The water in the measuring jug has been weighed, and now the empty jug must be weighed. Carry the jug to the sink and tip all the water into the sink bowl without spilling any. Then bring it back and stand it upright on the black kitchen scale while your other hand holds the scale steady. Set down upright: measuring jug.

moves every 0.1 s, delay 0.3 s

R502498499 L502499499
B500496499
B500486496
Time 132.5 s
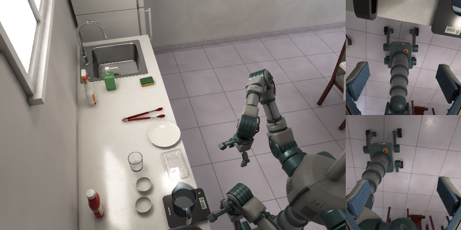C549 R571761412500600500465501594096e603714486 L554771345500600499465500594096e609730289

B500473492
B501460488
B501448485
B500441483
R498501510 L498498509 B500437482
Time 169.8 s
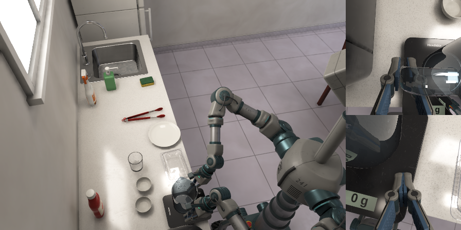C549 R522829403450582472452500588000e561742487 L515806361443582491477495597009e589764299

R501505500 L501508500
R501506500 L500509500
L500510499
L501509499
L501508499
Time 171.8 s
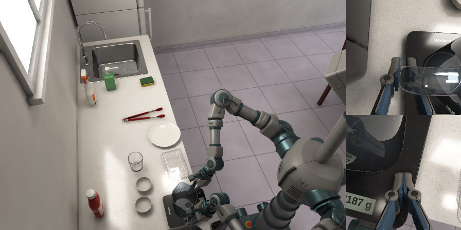C549 R522832403449581472451500587000e560745485 L516818361443582491477495597013e589770298

L509499501
L516499503
R501505500 L521498504
R501501500 L526496506
R502494500 L528494506
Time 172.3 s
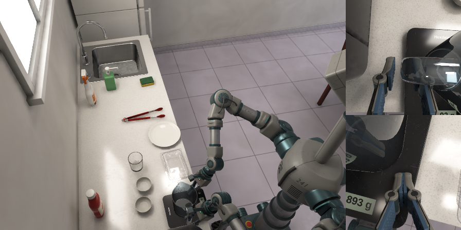C549 R522832403449581472451500587000e560745485 L518817362443581491477495597025e589770298

R504481502 L531489507500500499500e503492496
R509469504 L533484507e502488499
R520467509 L532482507e502489498
R529471514500501500500 L527485506e501492499
R530475516 L519488504
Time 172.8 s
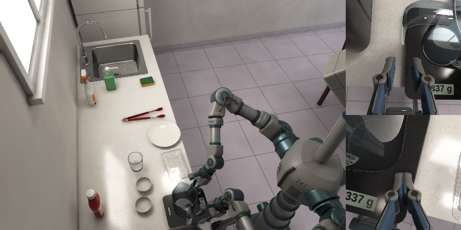C549 R522827403450582472451500587000e561742486 L533814365443582491477495597025e591768295

R528479514e516492520 L512492503
R521486510 L506497501
R513492506
R506495502
R503498500
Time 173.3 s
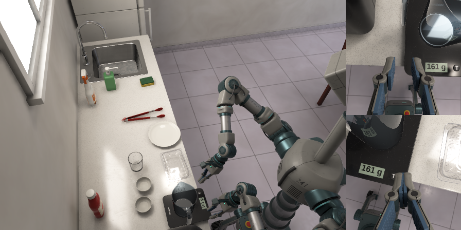C549 R536814411450582472452500588000e571734497 L543809368443582491477495597025e592764295

hold
hold
hold
hold
hold
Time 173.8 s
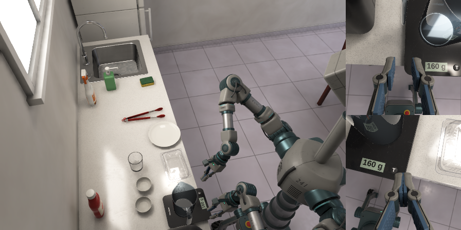C549 R538813412450582473452500588000e573733499 L543809368443582491477495597025e592764295

R501498498
hold
hold
hold
hold
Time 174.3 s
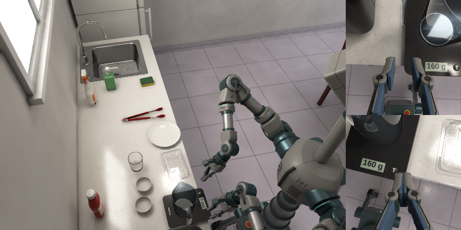C549 R538813412450582473452500588000e573733499 L543809368443582491477495597025e592764295

hold
hold
hold
hold
hold
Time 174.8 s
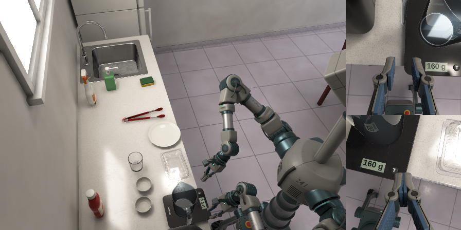C549 R538813412450582473452500588000e573733499 L543809368443582491477495597025e592764295

hold
hold
hold
hold
hold
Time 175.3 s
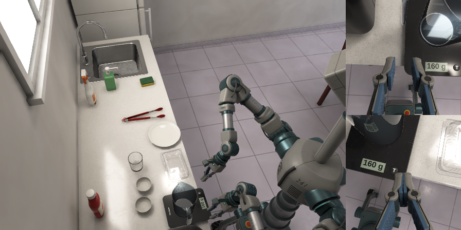C549 R538813412450582473452500588000e573733499 L543809368443582491477495597025e592764295

hold
hold
hold
hold
hold
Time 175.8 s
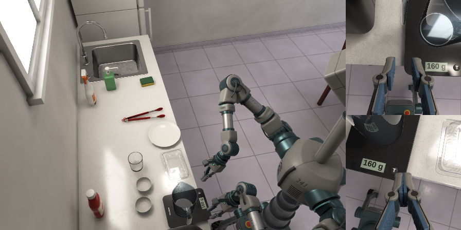C549 R538813412450582473452500588000e573733499 L543809368443582491477495597025e592764295

done
